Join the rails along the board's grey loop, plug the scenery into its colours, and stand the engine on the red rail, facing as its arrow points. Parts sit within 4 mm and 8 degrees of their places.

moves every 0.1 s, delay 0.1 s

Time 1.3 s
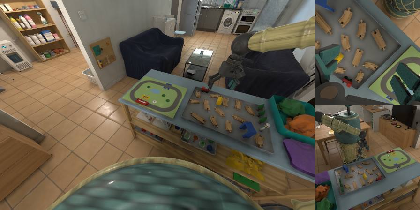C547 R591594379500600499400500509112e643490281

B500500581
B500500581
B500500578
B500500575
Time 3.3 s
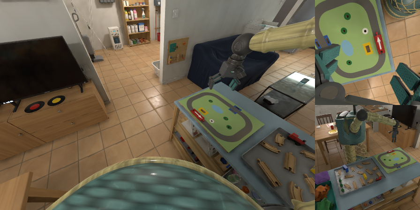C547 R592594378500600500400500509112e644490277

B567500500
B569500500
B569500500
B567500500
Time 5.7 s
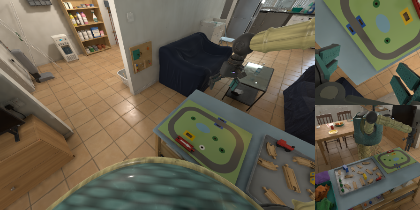C547 R592594378500600499400500509112e643490284

B500500420
B500500418
B500500417
B500500417
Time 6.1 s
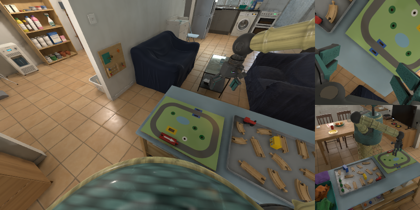C547 R592594378500600499400500509112e642490284

B500500417
B500500418
B500500420
B500500423
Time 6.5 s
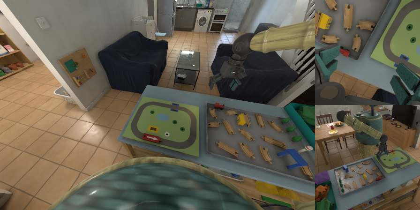C547 R592594378500600500400500509112e642490284

B500500427
B500500431
B500500437
B500500442
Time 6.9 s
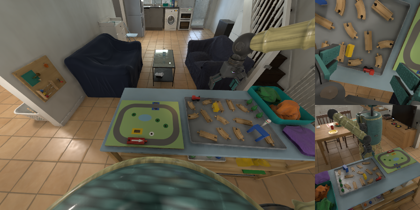C547 R592594378500600500400500509112e644490280

B500500449
B500500456
R498500501 B500500463
B500500471
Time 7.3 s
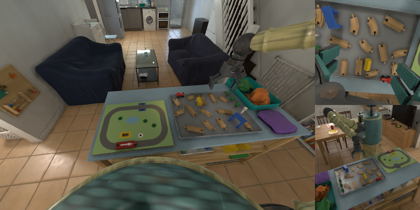C547 R592594378500600500400500509112e643490282

B500500479
B500500487
R498500501
hold
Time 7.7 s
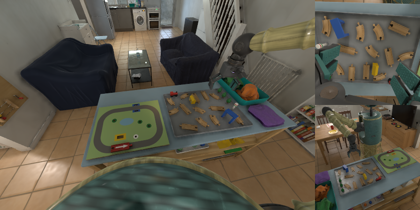C547 R592594378500600500400500509112e644490280

hold
hold
hold
R502499508500499500460
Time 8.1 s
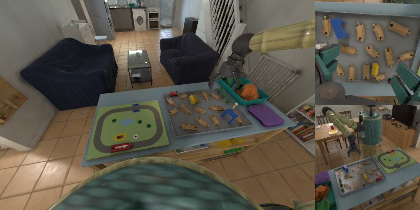C547 R592594378500600500400500509112e644490280

R504501518500498500460
R507511529500498500460
R509523535500497500460e495515531
R510531538500496500482e496521535
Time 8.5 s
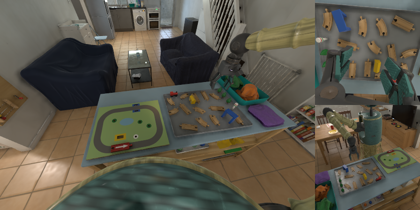C547 R594596385500600499400500507073e642491286

R511534539501496500500e494522536
R511535539501497500500e493523535
R510535539501497500500e493525535
R510536539501496500500e492526535
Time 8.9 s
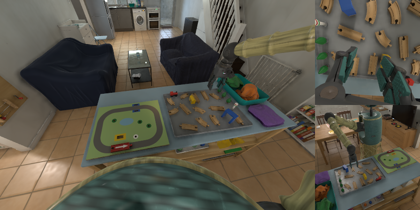C547 R599612404500600499400500501056e639501301

R511537538501496500500e491528534
R510537538501497500500e491530532
R510536537502497500500e490531532
R509536535502497499500e490531529
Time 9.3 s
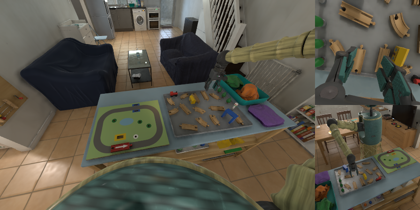C547 R603628420499600499400499496056e635513317

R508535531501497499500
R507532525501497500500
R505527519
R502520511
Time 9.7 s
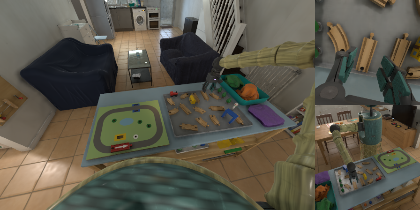C547 R607642432500600499400500491056e631526328

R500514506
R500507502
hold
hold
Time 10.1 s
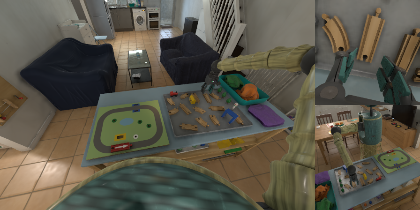C547 R608647435500600500400500491056e629531332

hold
hold
hold
R502495490500499500500
R505491481
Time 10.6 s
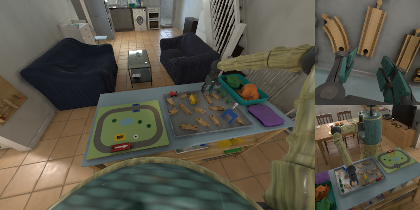C547 R608647434500600500400500491056e629531332

R507491474500499500500e517487480
R506496473e517490481
R505501478e513494485
R503504486499499500500e507498492
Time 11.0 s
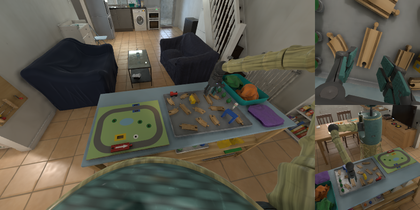C547 R610645425500600500401500490056e635526324

R502503493e503500497
Re501500499
hold
R500499500
R499499500
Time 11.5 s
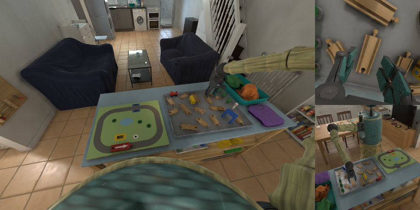C547 R611646421500600500401500489056e637525322

hold
hold
R499499500
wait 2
R499511499
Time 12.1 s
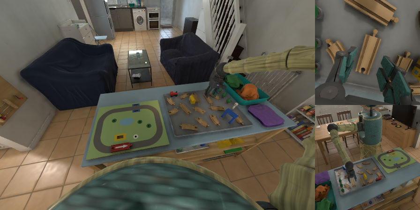C547 R611646421500600499401500489056e637525322

R500521499500501499500
R500523500
R499516501
R499510500e502508502
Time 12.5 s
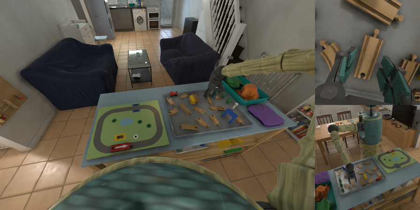C547 R611653421501600499401501489056e636528324

R500505499
R500503499
R500501500
hold
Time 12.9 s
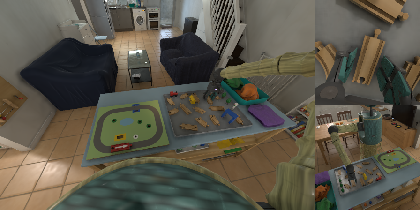C547 R611656421501600499401501490056e636530325

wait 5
R500500500
hold
hold
R500499499
R500499499500500500460
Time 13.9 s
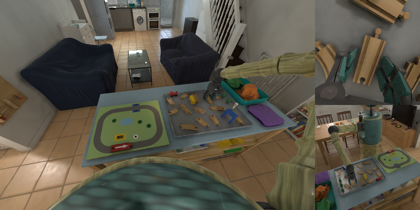C547 R611656421501600499401501490056e636530325

R500499500500500500460
R499500500500500500460
R499500500500500500490
R499500500500500500490
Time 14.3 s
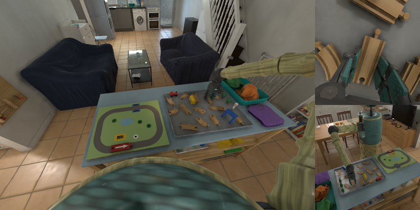C547 R611656421501600499401500490039e636530325

R500500500500500500490
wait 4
R499488500
R498475499500499500500
R492464495500497500500
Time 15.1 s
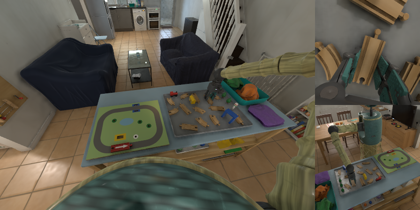C547 R611655421501600499401500490039e636529325

R484460489500495500500e503477485
R472467480500491500500e503477484
R462479473500488500500e500479487
R457490469500486500500e497482491
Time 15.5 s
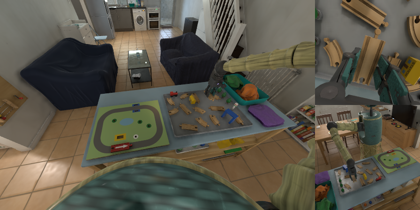C547 R605640417500600500402500482039e638520319

R455495468499485500500e495485495
R455499468499485500500e494488498
R455500468499485500500e493489499
R455500468500485500500e491490501
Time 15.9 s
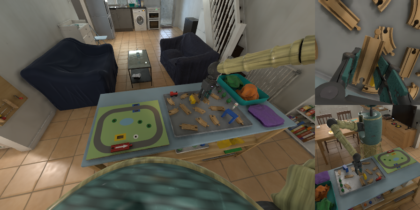C547 R586637403501600500408501461039e635512316

R455500468500485500500e490490502
R454499467499485501500e488490504
R454500468499485501500e486491506
R455500468500485500500e484491507
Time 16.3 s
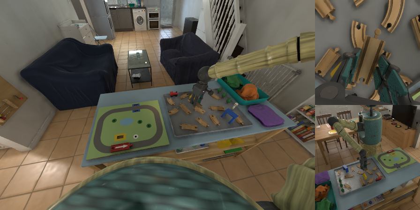C547 R569637391501600501417502444039e631507317

R456500468500485500500e483491508
R455500467499485501500e481492510
R455500468499485501500e478492511
R454500468500485500500e476493512
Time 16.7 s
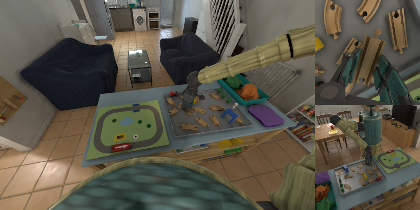C547 R548637375501600501434501425039e623503320

R455500468500486500500
R455500468500486501500
R455500468499485501500e471494514
R455500468499485500500e469496515
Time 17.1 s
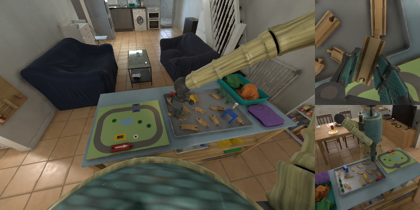C547 R531637363501600501450502414039e610499326

R456500468500485500500e466496514
R455500467500485501500e464496514
R455500468500485501500e462497514
R455500468499485501500e460498513
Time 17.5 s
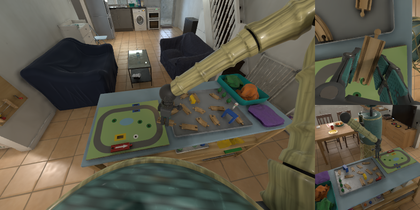C547 R509637348501600501473501404039e595497332

R455500468499485501500e458499512
R455500468500485500500e456500511
R456501468500486500500e455502511
R458504469500486501500e455504510
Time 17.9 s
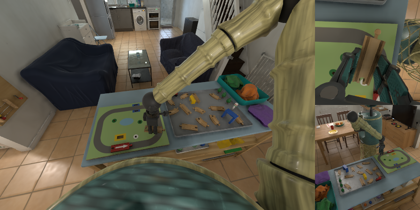C547 R490637334501600501495501400039e576496337

R460508472499487501500e455506510
R467513477499490501500e460510510
R476517484500493501500e467512509
R487517491500495501500
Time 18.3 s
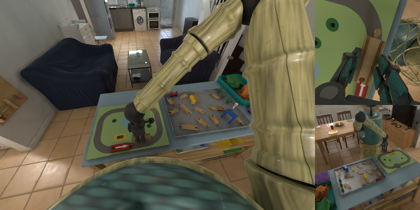C547 R473641322500600501514501401039e556498341

R495514496
R499508499
hold
hold
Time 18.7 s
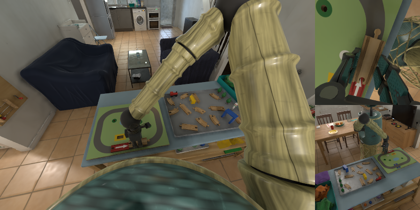C547 R470647319499600501518501402039e549502344

hold
hold
hold
R500500501
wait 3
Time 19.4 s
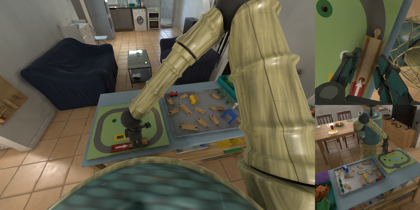C547 R470647320499600501518501402039e549502344

R499505500500500499500
R499510499500500498500
R499510499
R499507500
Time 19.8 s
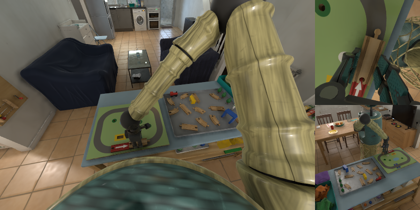C547 R470649319501600501518501402039e547503344

R500504500
R500503499
R500506499
R500508500e498508504
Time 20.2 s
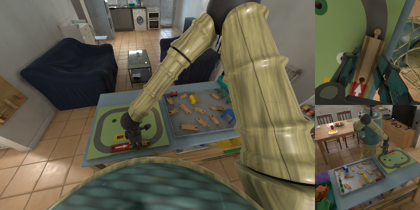C547 R469652319501600501518500402039e545504345

R499506500e500507504
Re500502501
hold
hold
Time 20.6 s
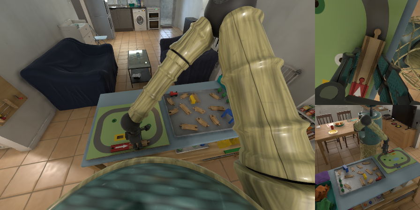C547 R469653319501600501518500402039e544506346

R500500500500500500517
hold
hold
R500500500
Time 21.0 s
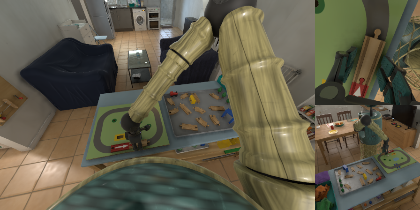C547 R469653319501600501518500402056e544506346

hold
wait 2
R500488500
R503477503500499500500
R514474515500497500500
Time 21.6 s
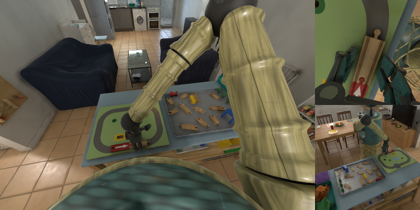C547 R469652319501600501518500402056e545505345

R526479528500496500500e549494497
R534487537500495500500e557501499
R538494541500494500500
R538498541500493500500
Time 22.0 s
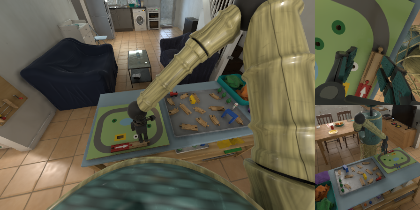C547 R477643328501600501523501403056e564501343

R538499541500493500500e550510496
R538500542500494500500e548513496
R539501542500494500500e544512494
R538500542501493499500e540511492
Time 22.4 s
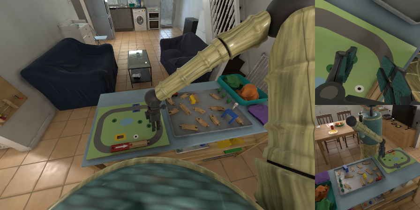C547 R495642347500600500533500406056e586506341

R538499541501493499500e537512492
R538499542500494500500e536511491
R538500542500494500500e532513492
R537502540501494499500e529515493
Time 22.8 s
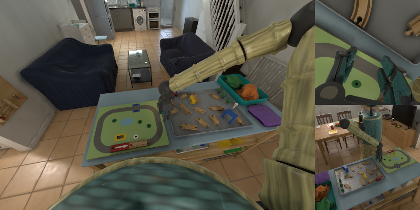C547 R512642365500600500543500410056e603511338

R534503538501494499500
R529507532500495500500
R523510525500496500500
R515512516
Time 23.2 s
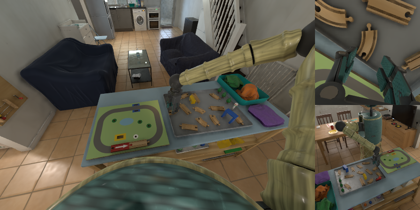C547 R526643380500600500550500413056e614518335

R507511509
R501507503
hold
hold
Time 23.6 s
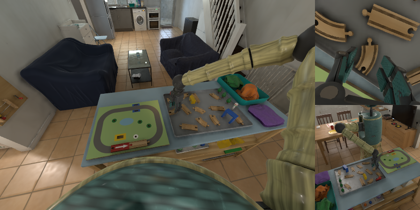C547 R531648386500600499552500415056e616521336

hold
hold
R500500500500499500500
R500503500e502504501
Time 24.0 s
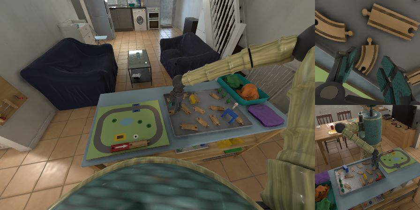C547 R531648386500600500552500415056e616521336

R499507499e500506503
R499512499501500500500e498506504
R499516499e496507506
R499515499e496508506
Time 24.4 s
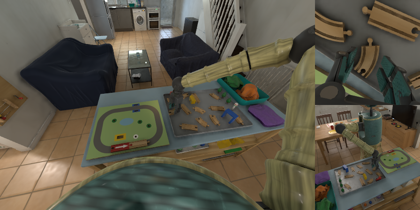C547 R531652386500600500553500415056e615523337

R500511500e498506504
R500505500e498503502
Re500500500
hold
